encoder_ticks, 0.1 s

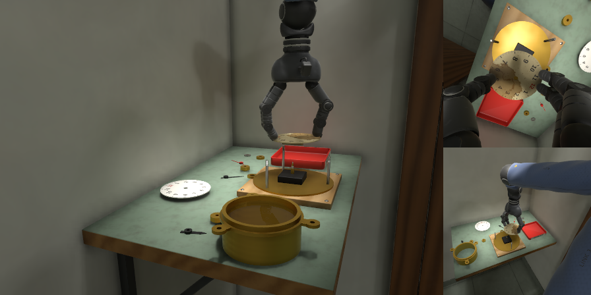R joints 129 22 -116 106 -70 32 100, 716 -39 131, 0 1 -100, 33 94 0, 84, tips 0 -54 176, 15 52 178, -15 52 178. Torso joints 450. Base. Camera 41 374 279, 92 -31 -23, -33 -94 -3
3517,2293,725,3249,1253,2411,3190,84,0,-54,176,15,52,178,-15,52,178,450,0,0,2048

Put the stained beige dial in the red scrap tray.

3517,2294,684,3183,1243,2422,3079,69,0,-39,175,15,41,177,-15,40,177,450,0,0,2048
